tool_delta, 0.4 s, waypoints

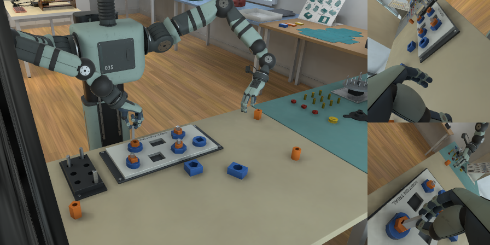R -174 581 1020, 0 100 0, 87 0 50, 6, tips 13 30 104, 20 48 105, 5 48 105, -9 35 49. L 278 615 1249, -1 100 -1, 62 1 79, 61, tips 13 -2 104, 19 -76 105, 6 -76 105, -9 -34 55. Base. Camera 698, 1 49 87, 100 -1 0

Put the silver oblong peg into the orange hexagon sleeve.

R501506503500499501494t500505498i499498499m500497499r500500501 L488569500499500497499t500500500i500500500m500500500r500500500 B500500500
